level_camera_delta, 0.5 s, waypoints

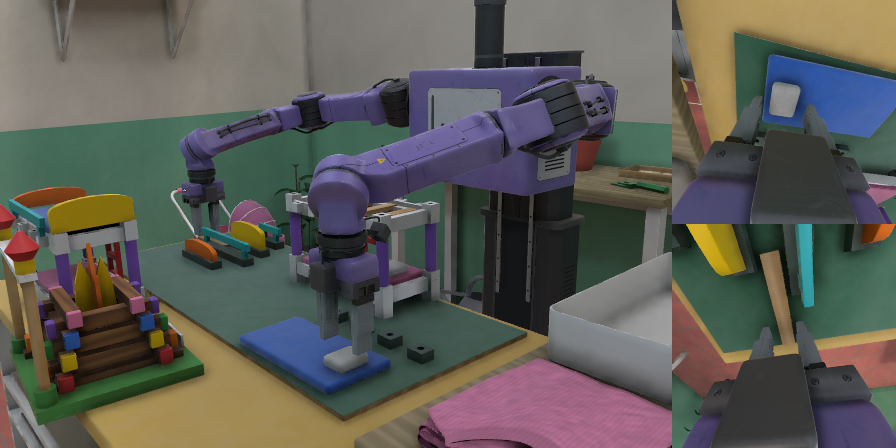R -342 400 1569, 0 100 0, -78 0 -62, 35. L 0 373 829, 0 100 0, -64 0 77, 60. Base. Camera 440, -1 25 97, 100 3 0

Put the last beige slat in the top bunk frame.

R497518501500500500500 L500500500 B500500500
